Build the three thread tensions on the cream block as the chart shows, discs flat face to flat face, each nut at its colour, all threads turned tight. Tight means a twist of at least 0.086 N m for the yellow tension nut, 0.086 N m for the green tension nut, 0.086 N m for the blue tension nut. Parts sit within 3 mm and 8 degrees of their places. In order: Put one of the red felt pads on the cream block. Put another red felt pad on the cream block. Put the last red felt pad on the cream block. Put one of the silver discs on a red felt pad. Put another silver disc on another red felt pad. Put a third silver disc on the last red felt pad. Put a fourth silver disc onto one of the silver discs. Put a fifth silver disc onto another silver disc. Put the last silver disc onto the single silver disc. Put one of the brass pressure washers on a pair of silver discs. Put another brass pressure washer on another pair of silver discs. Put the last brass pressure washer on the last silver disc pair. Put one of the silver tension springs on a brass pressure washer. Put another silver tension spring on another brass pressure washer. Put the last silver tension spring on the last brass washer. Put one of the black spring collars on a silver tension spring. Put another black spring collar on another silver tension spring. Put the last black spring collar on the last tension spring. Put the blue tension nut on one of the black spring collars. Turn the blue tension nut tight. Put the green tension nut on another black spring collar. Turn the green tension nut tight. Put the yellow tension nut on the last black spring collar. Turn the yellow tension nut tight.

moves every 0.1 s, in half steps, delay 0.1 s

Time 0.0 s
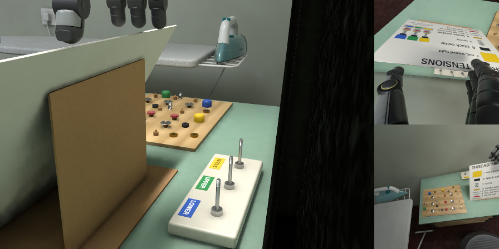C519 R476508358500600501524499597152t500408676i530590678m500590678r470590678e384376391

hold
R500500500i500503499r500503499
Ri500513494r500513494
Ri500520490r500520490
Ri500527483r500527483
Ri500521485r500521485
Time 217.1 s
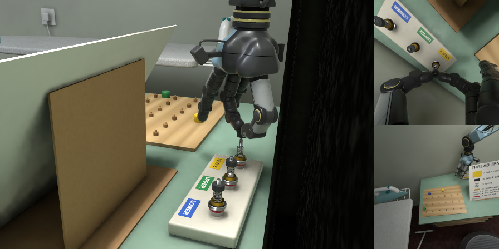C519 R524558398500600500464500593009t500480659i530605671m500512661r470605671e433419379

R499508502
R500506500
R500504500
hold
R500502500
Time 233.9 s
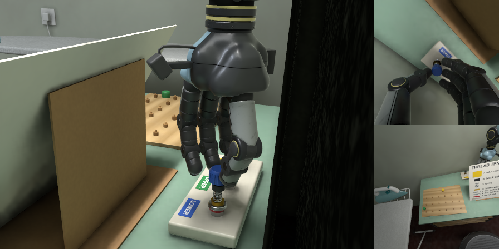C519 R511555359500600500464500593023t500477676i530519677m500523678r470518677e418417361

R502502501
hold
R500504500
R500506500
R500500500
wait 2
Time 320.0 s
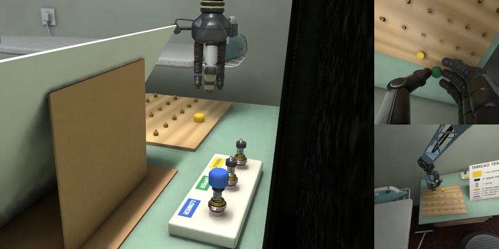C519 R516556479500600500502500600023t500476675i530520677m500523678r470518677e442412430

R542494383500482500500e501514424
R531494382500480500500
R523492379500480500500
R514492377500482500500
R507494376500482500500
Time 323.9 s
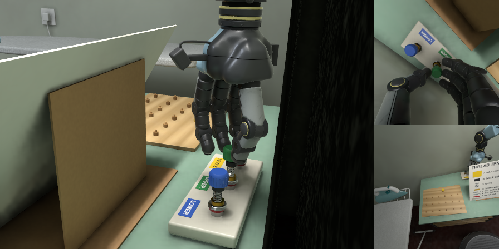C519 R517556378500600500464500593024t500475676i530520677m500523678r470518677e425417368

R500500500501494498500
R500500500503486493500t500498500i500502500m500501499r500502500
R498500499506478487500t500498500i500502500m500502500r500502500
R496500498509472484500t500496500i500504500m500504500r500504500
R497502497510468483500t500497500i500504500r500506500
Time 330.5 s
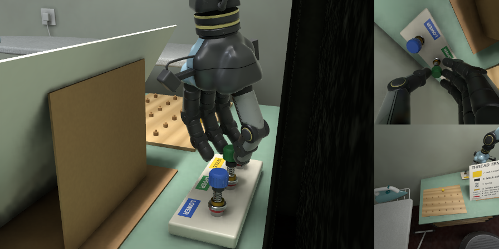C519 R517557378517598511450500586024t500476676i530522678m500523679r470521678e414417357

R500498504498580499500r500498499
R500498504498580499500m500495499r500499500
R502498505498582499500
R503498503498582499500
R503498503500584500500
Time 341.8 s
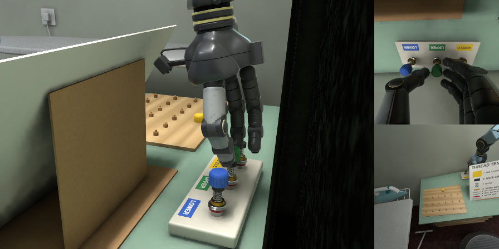C519 R517557378519598491539501592032t500471676i530522677m500526679r470522677e424404385

R499500497503418499500t500501500
R500500496503418499500
R500502496502420501500
R499500497502428501500
R501500498501442498500e480550436
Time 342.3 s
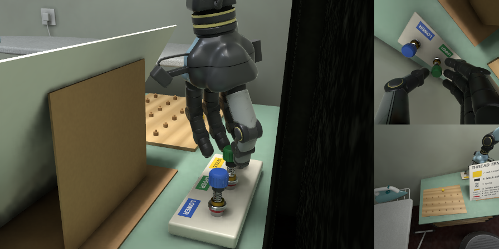C519 R516557378518598508458500591034t500470676i530527678m500527678r470527678e416414361

R500500500501466498500
hold
hold
hold
R502500501t500503500i500499501m500498501r500499501
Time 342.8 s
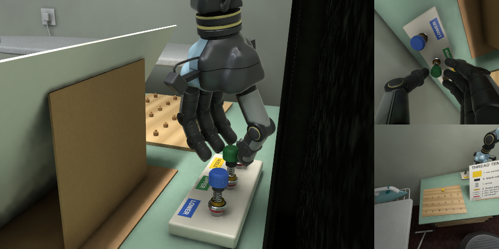C519 R517557378516598513434500575033t500470676i530527678m500527678r470527678e413421352

R504500502500504500500t500505500i500496501m500496501r500496501
Rt500505500i500496500m500495500r500496500
R500500500500504500500t500505500i500494500m500494500r500494500
Rt500505500i500494500m500495500r500494500
R499500502500506500500t500503499i500499500m500498499r500499500
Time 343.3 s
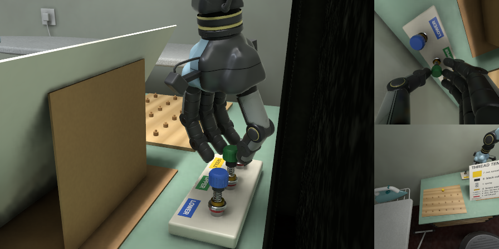C519 R517557378516598513436500577025t500475676i530523678m500523679r470523678e413421353

R499500502500524500500t500505498i500500499m500497498r500499499
R499500502500544500500i500500499m500496498
R498498504500562500500t500507498i500497499m500494499r500498499
R498498504500574500500
R498498504500578500500i500498500
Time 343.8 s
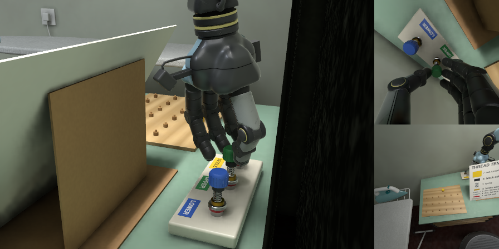C519 R517557378519598508461500592023t500476676i530520677m500522678r470520677e415415360

R498498504500580500500m500494498r500499500
R500498504498582499500
R500498504497584501500
R500498504499584502500
R501498503499586502500
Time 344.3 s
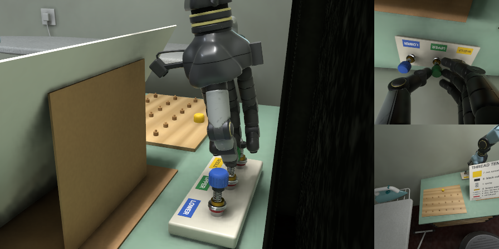C519 R517557378520598494534499594022t500477676i530518677m500522679r470518677e424405384

R501498503497586501500
R503498503497576501500
R503498503498560499500
R502498501498534499500
hold
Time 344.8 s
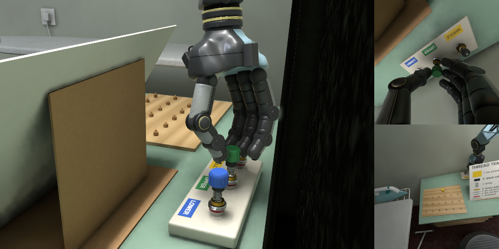C519 R517557378511598483584500554022t500477676i530518677m500523679r470518677e432404403

R500500500499502502500
hold
hold
R500498500500498500500t500504499m500495499
R500498500500494500500t500501500m500499500
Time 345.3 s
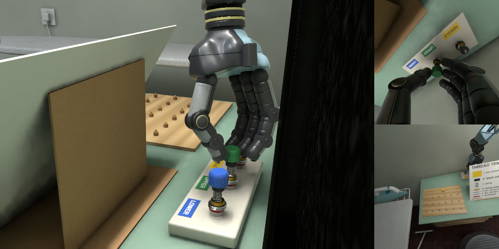C519 R517557378509598481589500545022t500477676i530518677m500523679r470518677e433404405

R499498502500476500500t500499500m500501500
R500500500500456500500i500501500r500501500
R499500497500434500500i500502500m500501500r500502500
R497500497500420500500t500499500m500502500
R496500498502414501500t500497499i500504500m500504500r500504500
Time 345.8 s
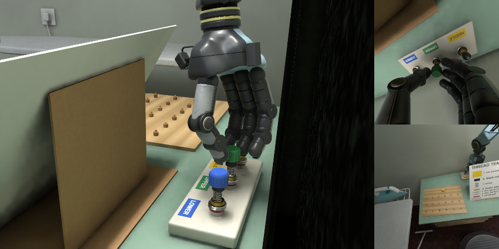C519 R517557378514598485571501570026t500475676i530519677m500524679r470519677e429403399

R499500497503414499500t500494499i500507500m500505499r500506500
R500500496503416499500t500496499m500503499r500506500
R499500497502418501500t500498500i500505501m500501500r500504501
R499500497502418501500r500503501
R499502497503418499500
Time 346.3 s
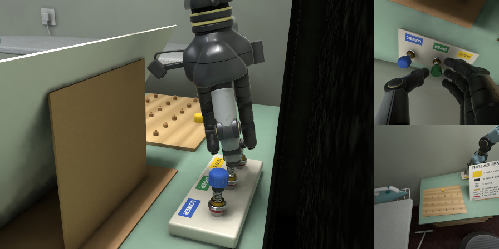C519 R517556378520598499501501600034t500470676i530526678m500528678r470526677e420407375

R500500496503420499500m500499500
R501500498502428501500
R503502499502442501500
R501502498500466500500
hold
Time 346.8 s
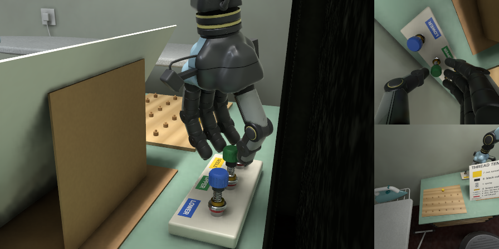C519 R517557378516598513438500579034t500470676i530527678m500528678r470527678e414420354

hold
hold
hold
hold
R501500503
hold
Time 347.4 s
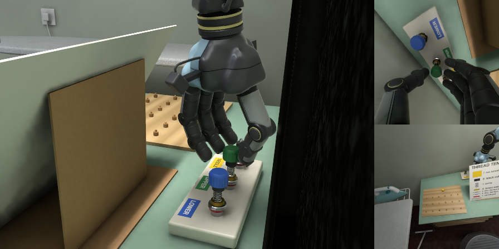C519 R517557378515598513435500576034t500470676i530527678m500528678r470527678e413421353

R499500502
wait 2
Ri500499500m500499500r500499500
Rt500504500i500496500m500495500r500496500
R501500498500502500500t500505500i500495500m500494500r500495500
R501500498500504500500t500505500i500495500m500494500r500495500
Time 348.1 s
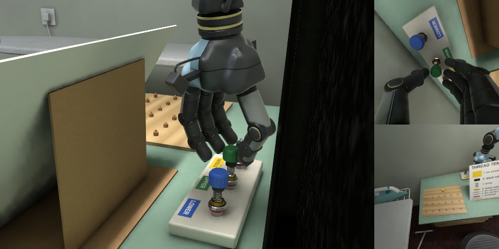C519 R517557378515598513435500576032t500471676i530526678m500526678r470526678e414421353

Rt500505500i500494500m500495500r500495500
R498498499500504500500t500501500m500499499r500496500
R498500499500508500500t500502499i500499499m500497498r500500499
R499500502500522500500t500505498i500500499m500496498r500499499
R499500502500542500500i500500499
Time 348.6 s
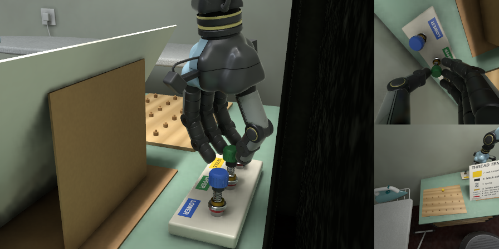C519 R517557378516598513438500578024t500475676i530519678m500522678r470520678e414420354

R499498502500562500500t500506499i500499500
R498498504500574500500m500495499
R498498504498578499500
R500498504498580499500t500505498m500494499r500499500
R500498504498582499500i500499500
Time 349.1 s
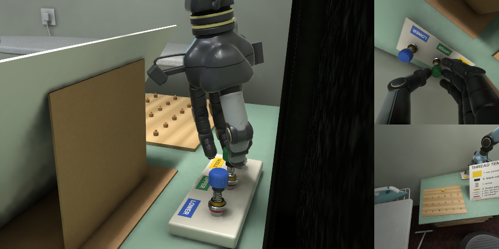C519 R517557378520598503489500599023t500476676i530518677m500522678r470519677e419409370

R500498504500584500500r500499500
R500498504500584500500r500499500
R501498503497586501500
R503498503497584501500
R503498503497576501500
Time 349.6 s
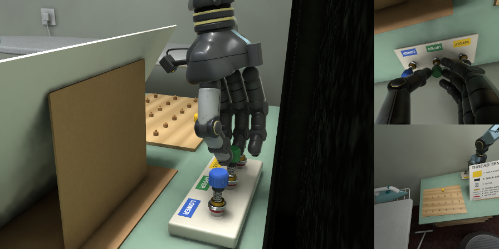C519 R517557378517598488561499579023t500476675i530518677m500522679r470518677e427403394

R501498503499560502500
R501498503499534502500
hold
hold
R500500500
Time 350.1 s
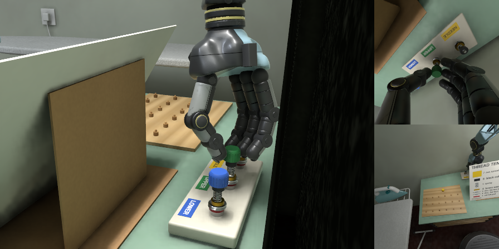C519 R517557378509598482589500545022t500476676i530518677m500522679r470518677e433404406

Rt500502499m500497499
R500498500500494500500t500499500m500501500
R498498499500476500500i500501500r500501500
R498500499500456500500m500501500
R497500497500434500500t500499500i500502500m500501500r500502500
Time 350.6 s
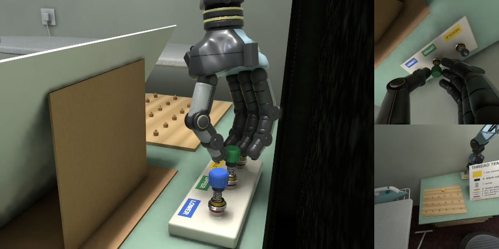C519 R517557378511598483583500555025t500475676i530518677m500523679r470518677e432404404

R498500499500418500500t500498500i500503500m500502500r500503500
R497500497501414498500t500495500i500506500m500505500r500506500
R499500497503414499500i500507500r500507500
R499500497502416501500m500502499
R500500496502418501500t500499500i500504501r500503501e460532392
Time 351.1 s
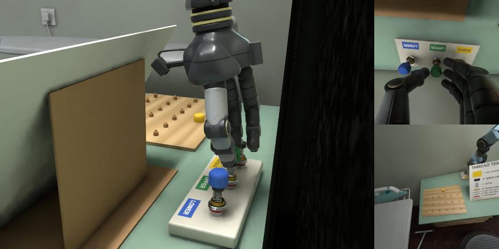C519 R517557378520598495524500597034t500470676i530525677m500528679r470525677e424404385

R499500497502418501500
R500502496503418499500t500501500
R502502496503420499500
R502500496503428499500
R501500498502442501500
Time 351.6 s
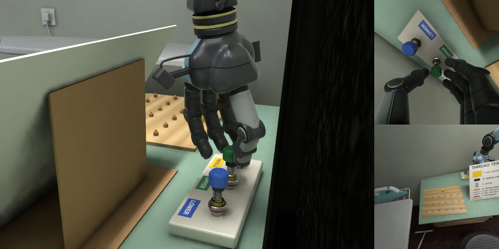C519 R517557378518598510451500587034t500470676i530527678m500527678r470527678e415415360

R500500500500466500500
hold
hold
hold
R500500500500502500500t500502500i500497500m500498500r500498500
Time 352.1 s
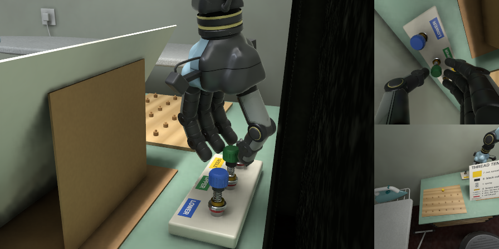C519 R517557378516598513434500575033t500470676i530527678m500527678r470527678e413421353

R500500500500504500500t500505500i500494500m500495500r500495500
Rr500495500
R500500500500504500500t500505500i500494500m500495500r500495500
Rt500505500m500495500r500495500
R499500502500506500500t500501500i500499500m500499500r500499500
